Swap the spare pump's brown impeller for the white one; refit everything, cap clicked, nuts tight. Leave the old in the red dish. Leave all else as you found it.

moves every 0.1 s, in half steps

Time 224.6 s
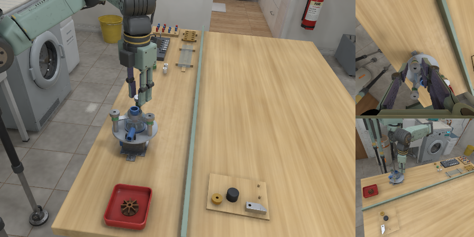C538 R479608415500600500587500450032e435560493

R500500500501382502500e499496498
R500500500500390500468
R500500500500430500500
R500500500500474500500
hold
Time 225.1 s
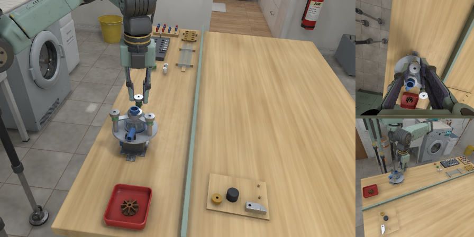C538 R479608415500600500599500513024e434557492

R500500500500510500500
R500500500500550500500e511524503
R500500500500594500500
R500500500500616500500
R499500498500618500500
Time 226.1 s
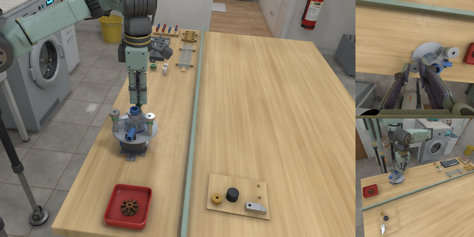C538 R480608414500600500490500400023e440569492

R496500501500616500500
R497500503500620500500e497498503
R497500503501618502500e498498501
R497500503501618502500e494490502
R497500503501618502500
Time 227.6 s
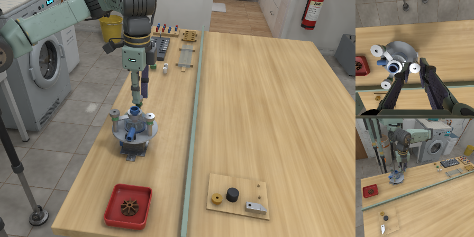C538 R479608415500600500528500596023e440570493

R503500501500618500500e498498501
R503500501500608500500
R503500501500568500500
R502500499500526500500
hold
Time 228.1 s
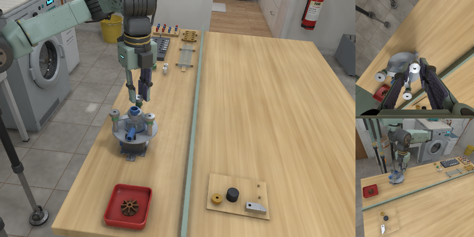C538 R479608415500600500580500560023e441571492

hold
R500500500500498500510
R500500500500498500509
hold
R500500500500500500500
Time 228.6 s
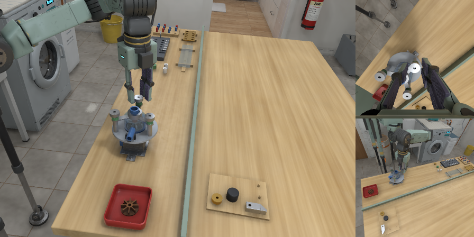C538 R479608415500600500580500561032e441571492

R500500500500494500500
R500500500500454500500
R500500500500414500500
R500500500500396500500
R500500500500394500500
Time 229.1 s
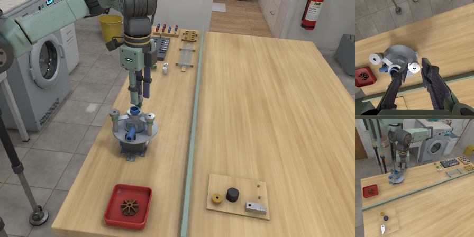C538 R479608415500600500529500596032e439567493

R500500500500390500500e481458500
R500500500500390500500
R500498500500392500500e494486500
R500500500500392500500
R503502501500392500500e498498501
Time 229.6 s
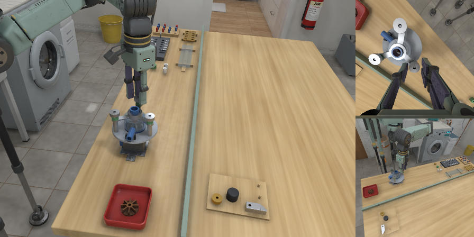C538 R480608415500600500433500574032e435560492

R501500502500394500500e501502502
R500500500500392500500e503506501
R500500500500392500500e500500500
R499500498500392500500e500502500
R500498500500392500500e500498500
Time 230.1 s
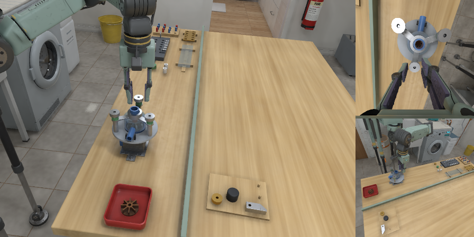C538 R479608415500600500401500483032e435560493

R500500500500392500500e502502499
R500500500500390500500e500500500
R500500500500392500500e502504499
R500500500500400500468e502502499
R500500500500436500500
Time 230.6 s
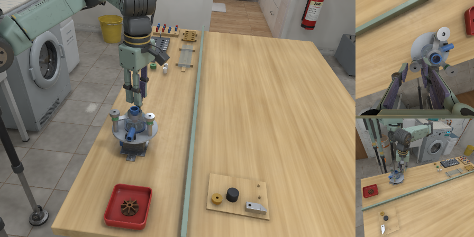C538 R479608415500600500458500409030e436560493

R500500500500476500500
hold
R500500500500508500500
R500500500500546500500
R500500500500588500500
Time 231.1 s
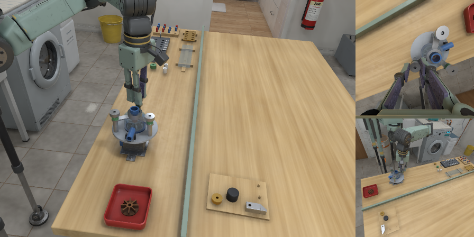C538 R480608415500600500441500419023e436561493

R500500500500608500500
R500500500500608500500
R500500500500608500500
R498500501500610500500e504508499
R498500501500608500500
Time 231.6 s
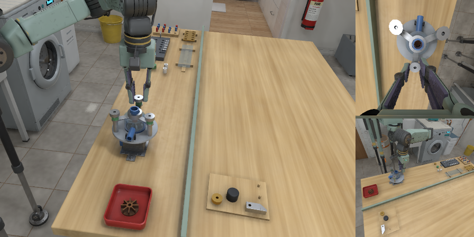C538 R480608415500600500400500509023e439569493

R498500501500608500500e498496501
R498500501500610500500e498496501
R498500501500610500500e497498503
R498500501500610500500e497498503
R499500503500612500500e499502503
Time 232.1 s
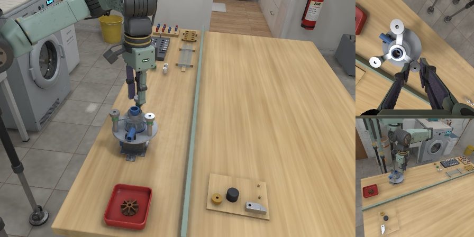C538 R480608414500600500456500590023e439568492

R499500503500610500500e497498503
R499500503500604500500
R499500503500566500500
R501500502500524500500
hold
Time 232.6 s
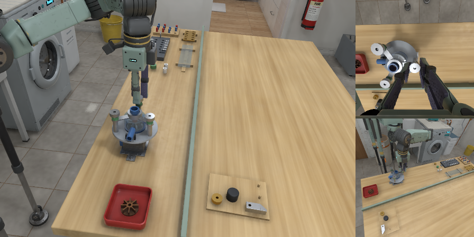C538 R479608415500600500513500599023e440570493

hold
R503500501500530500500e494484500
R503500501500556500500e492478501
R503500501499566498500
R503500501499564498500
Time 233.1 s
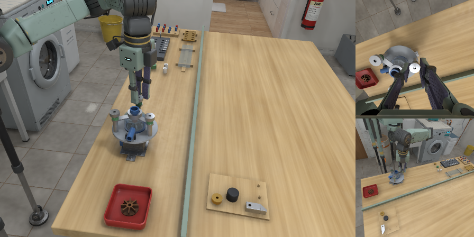C538 R479608415500600499548501588024e439568493

R500500500500544500500
R499500503
R499500503502504499500
hold
R499500504502502499510
R499500504502502499509
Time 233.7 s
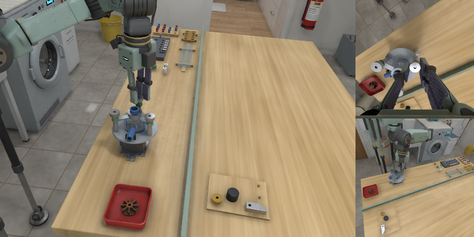C538 R480608414500600499559500581023e440570493

hold
R500500500500500500500
R499500498500492500500
R500500500500460500500
R500500500500428500500
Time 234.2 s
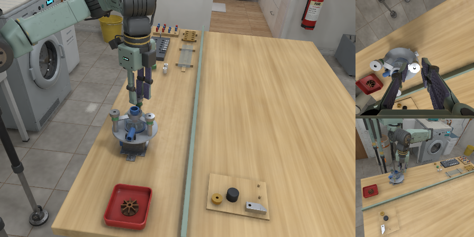C538 R479608415500600500549500587032e439569493

R500500500500410500500
R500500500500406500500
R500500500500406500500e483464499
R500500500500412500468
R500500500500446500500
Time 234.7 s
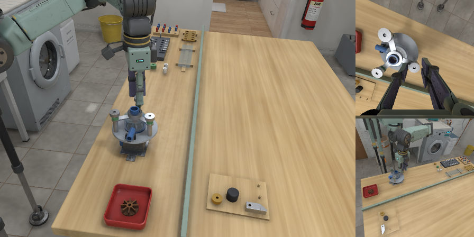C538 R479608415500600500468500595031e436560492

hold
hold
R501500502500506500500
R501500502500528500500
R501500502500552500500
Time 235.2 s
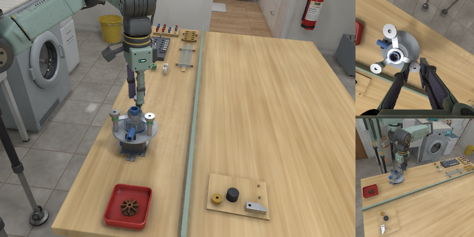C538 R480608414500600500466500594024e436560493

R498500501500566500500
R499500503500564500500
R499500503500542500500
hold
hold
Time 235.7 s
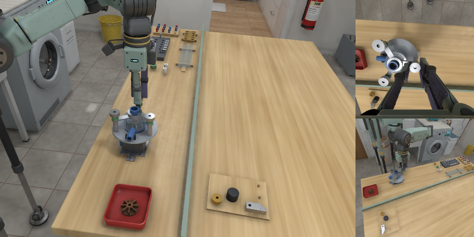C538 R479608414500600499505501600023e438565493

R501500502503504501512
R500496500
R500480500
R496460501499502498531
R484438516
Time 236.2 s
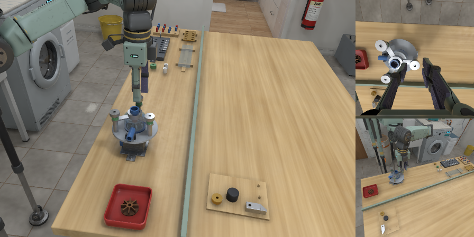C538 R479604415500600500507500600040e437563492

R471426535
R453440557
R441464570e441488559
R446484562
R465496541
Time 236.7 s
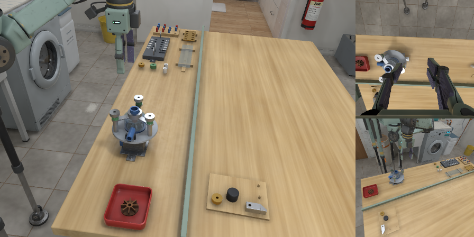C538 R467590429501600500507500600059e425558504

R482500521
hold
hold
R500502500501500502500
hold
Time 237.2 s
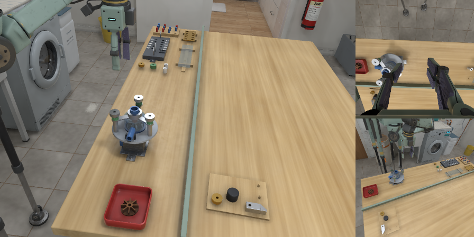C538 R465590431500600500507500600059e423559506

hold
hold
hold
hold
hold
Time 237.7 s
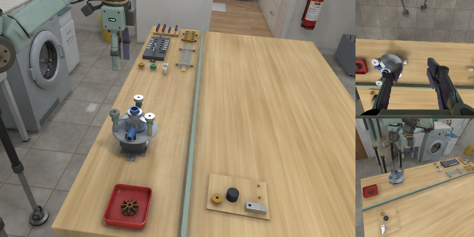C538 R465591431500600500507500600059e423559506

hold
hold
hold
hold
hold
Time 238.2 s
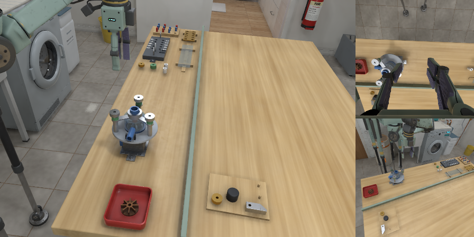C538 R465591431500600500507500600059e423559506

done
